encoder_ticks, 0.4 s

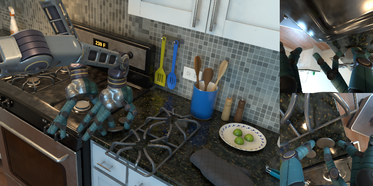R joints -24 91 21 40 -43 66 -151, 749 322 31, -1 0 -100, -93 -36 1, 93, tips 0 -62 232, 37 164 207, 0 59 235, -37 164 207. L joints 23 48 -12 102 40 37 131, 618 324 35, 13 -52 -85, 95 30 -4, 202, tips 0 122 231, 37 -164 206, 0 -117 234, -37 -164 206. Torso joints 274. Camera 638 -855 877, 16 86 -48, 99 -15 6
1769,3088,2281,2506,1562,2799,330,93,0,-62,232,37,164,207,0,59,235,-37,164,207,2315,2591,1908,3213,2501,2467,3541,202,0,122,231,37,-164,206,0,-117,234,-37,-164,206,274

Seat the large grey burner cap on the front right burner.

1768,3091,2280,2498,1565,2803,343,93,0,-61,232,37,164,207,0,59,234,-37,164,207,2294,2619,1881,3172,2477,2520,3593,195,0,114,234,37,-165,207,0,-117,234,-37,-165,207,274
